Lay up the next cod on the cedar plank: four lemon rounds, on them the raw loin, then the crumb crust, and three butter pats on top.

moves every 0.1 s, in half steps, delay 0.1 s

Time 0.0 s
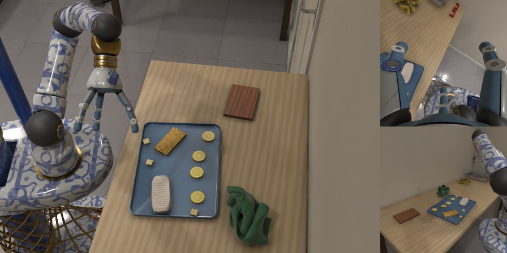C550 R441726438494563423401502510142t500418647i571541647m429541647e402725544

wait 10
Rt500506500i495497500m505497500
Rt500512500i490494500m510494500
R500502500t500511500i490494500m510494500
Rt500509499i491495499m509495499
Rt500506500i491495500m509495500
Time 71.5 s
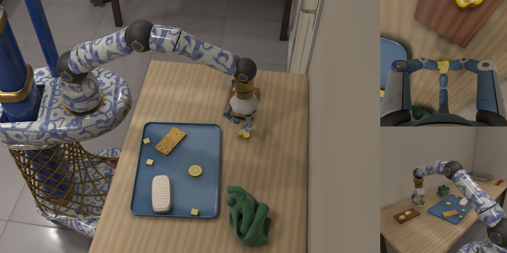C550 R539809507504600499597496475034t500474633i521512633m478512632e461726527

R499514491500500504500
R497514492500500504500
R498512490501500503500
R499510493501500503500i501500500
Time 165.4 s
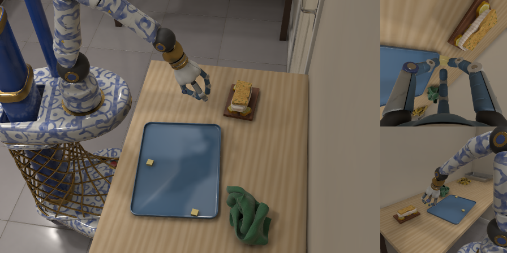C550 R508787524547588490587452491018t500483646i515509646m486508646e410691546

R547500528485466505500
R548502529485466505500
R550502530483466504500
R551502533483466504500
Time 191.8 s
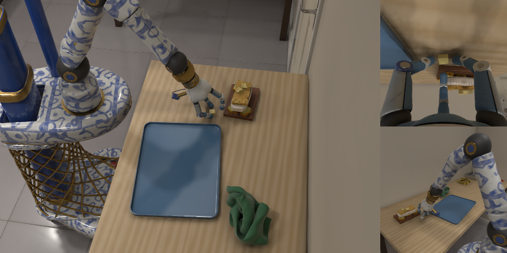C550 R514811528549587496550476583039t500473646i524514646m476514647e430697544

hold
Rt500498501
hold
Rt500501501i498499501m503498500
Rt500506501i494496501m508496500
R501502503t500510501i490494500m511494500
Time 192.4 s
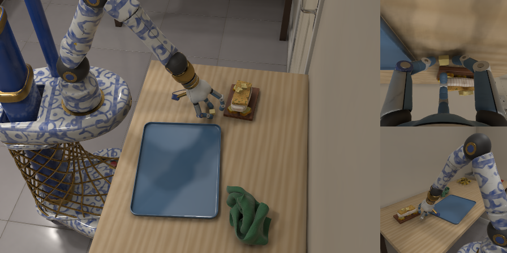C550 R514812527548587496550476583036t500475646i523514647m477513647e430697545

Rt500501500i497498499m503498499
R502502501t500502500i497498499m503498499
R500502500t500502499i497498499m503498499
hold
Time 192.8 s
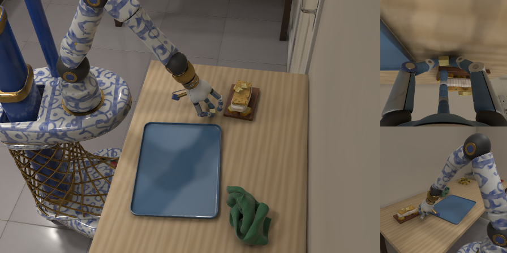C550 R514812528548587496550476583022t500481646i517510646m484509646e430697544

hold
hold
hold
R500498500
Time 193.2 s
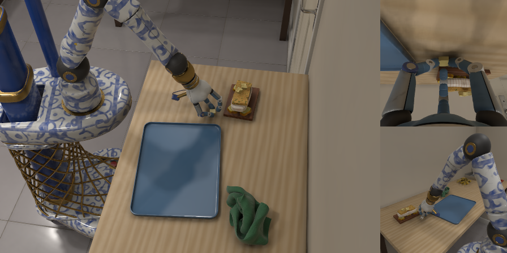C550 R514812528548587496550476583018t500482646i515510646m487507646e430697544

R500492500
R502484501
R502476501501500503500
R502474501500498511500e497500532
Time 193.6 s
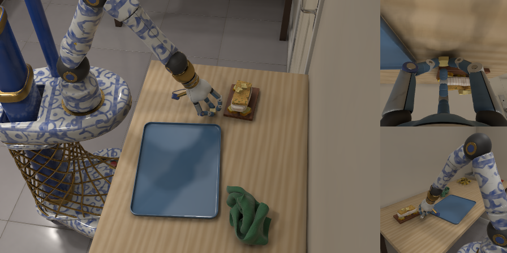C550 R514810528548588497550476583018t500482646i515510646m487507646e429697546

R502474501501494518500e507504535
R506470502500490526500e516508529
R507466499500488530500e523512518
R509462499497484533500
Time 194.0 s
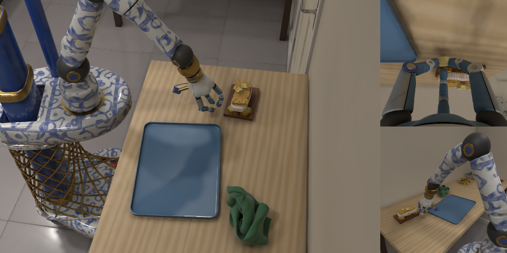C550 R515804528535594499549483585018t500482646i515509646m487507646e431698552

R513456501495480533500
R521452502495476528500
R526452505493472521500
R534454506495466513500
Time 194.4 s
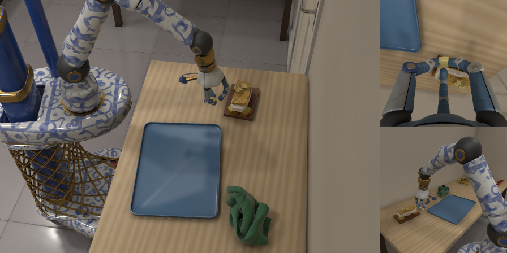C550 R518795528515599499538495592018t500482646i515509646m487507646e438702553

R543458507496462505500
R553470509499462497500
R555484508501464494500
R553498509506468485500
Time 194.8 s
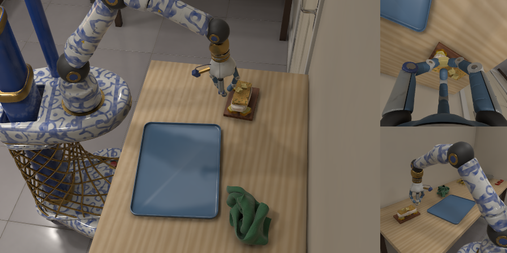C550 R527787530512599500513499599018t500482646i515509646m487507646e444706551

R545510506513472479500
R536520502518478473500
R528526501521482472500
R519526502522486473500
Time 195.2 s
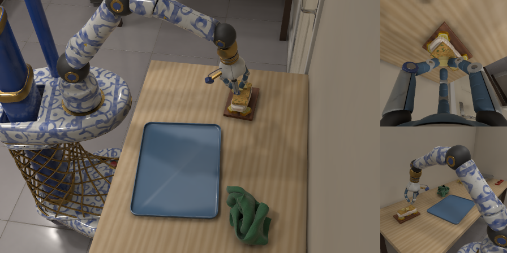C550 R536790531525596512493489599018t500482646i515509646m487507646e445707545

R512524498522488474500
R505522498519492480500
R502518496516494483500
R501516498511496489500
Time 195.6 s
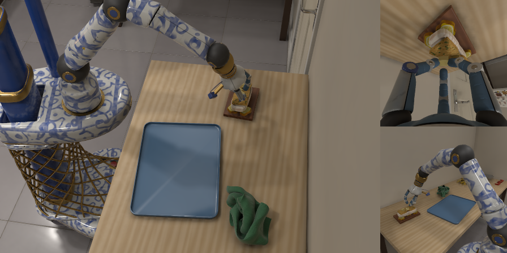C550 R539795532538588528482477596018t500482646i515509646m487507646e444707538

R500514500507498494500
R500508500
hold
hold
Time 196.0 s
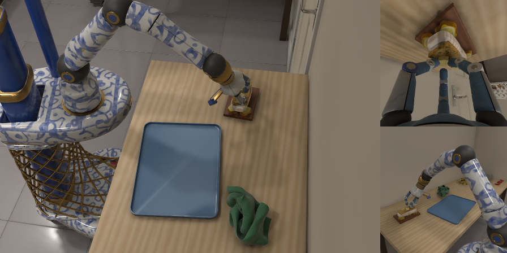C550 R539797532541585532480474594018t500482646i515509646m487507646e445707536

hold
R500502500m499501500
Rt500497500i502501500m496502500
Rt500494501i505502501m493504501
Rt500494501i506503501m493504501
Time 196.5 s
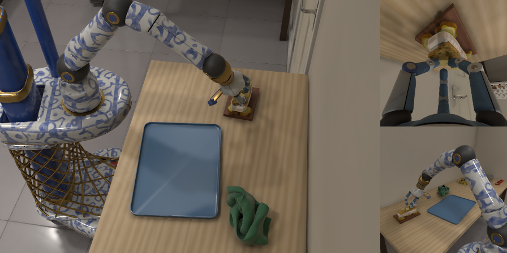C550 R539797532541585532480474594021t500481646i516510646m485509646e445707536

hold
hold
hold
hold
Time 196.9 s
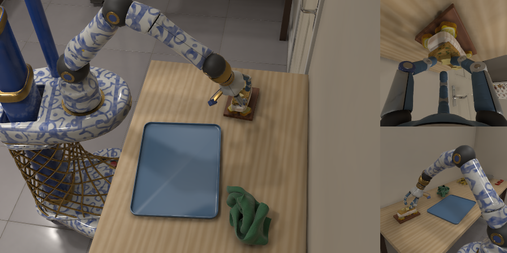C550 R539797532541585532480474594032t500476647i521512647m479512647e445707536

R497500501
R497498501
R497494501
R498490499
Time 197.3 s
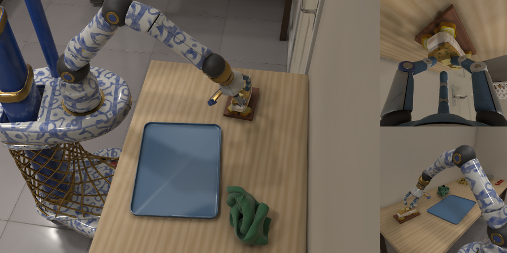C550 R539797532541585532480474594033t500476647i521512647m479512647e444707536

R498486499
R500480500
R500472500
R500470500
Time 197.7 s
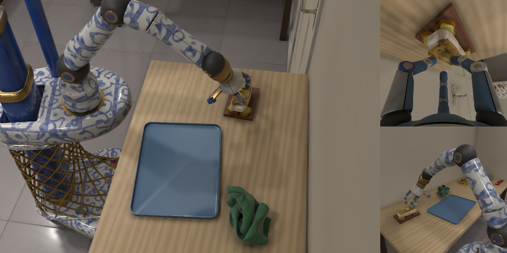C550 R539794532541585532480474594033t500476647i521512647m479512647e443706536

R500480500
hold
hold
hold
